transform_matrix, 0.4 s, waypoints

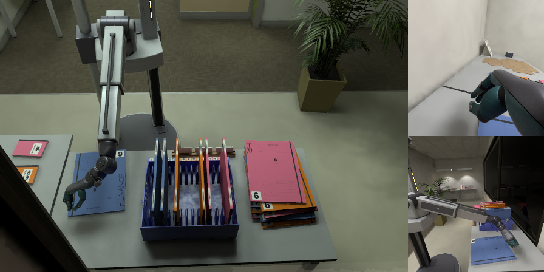R 817 -288 106, 55 -30 -78, -22 -95 21, 6, tips 15 39 120, 21 60 122, 4 60 122, -13 62 119, -28 64 108. Base. Camera 1576 56 1359, -63 18 -76, 23 97 3
matrix: 0.804 -0.222 0.552 0.817 -0.060 -0.953 -0.297 -0.288 0.592 0.206 -0.779 0.106; gripper: 0.006; thumb: 0.015 0.039 0.120; index: 0.021 0.060 0.122; middle: 0.004 0.060 0.122; ring: -0.013 0.062 0.119; little: -0.028 0.064 0.108
base: 0.000 0.000 0.000

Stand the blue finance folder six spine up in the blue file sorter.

matrix: 0.787 -0.244 0.567 0.817 -0.071 -0.948 -0.310 -0.329 0.613 0.203 -0.763 0.079; gripper: 0.012; thumb: 0.015 0.034 0.121; index: 0.021 0.061 0.122; middle: 0.004 0.061 0.123; little: -0.028 0.063 0.108
